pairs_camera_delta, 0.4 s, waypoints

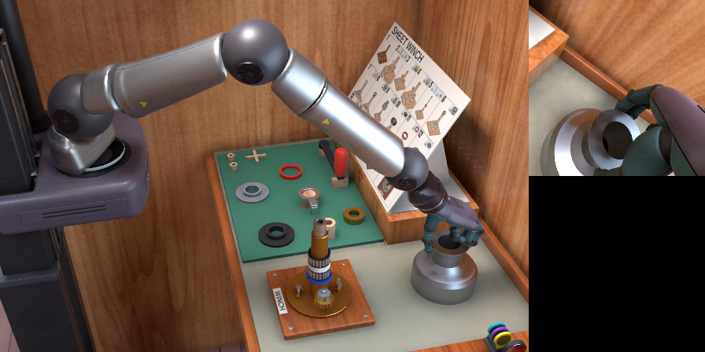R 362 134 1271, 3 82 57, 98 -13 14, 60, tips 15 9 125, 24 85 125, 6 82 125, -9 40 61, -21 40 55. Base. Camera 954, -3 -82 -57

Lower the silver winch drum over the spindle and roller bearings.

position x=+0 y=-2 z=-2 rotation rx=+0.0 ry=+0.1 rz=-0.1 grip=-15 thumb thumb_x=+1 thumb_y=+21 thumb_z=-2 index index_x=-1 index_y=-12 index_z=-1 middle middle_x=+0 middle_y=-10 middle_z=-2 ring ring_x=-1 ring_y=+1 ring_z=-4 little little_x=-1 little_y=+2 little_z=-3 | base forward=+0 left=+0 turn_left=+0.0
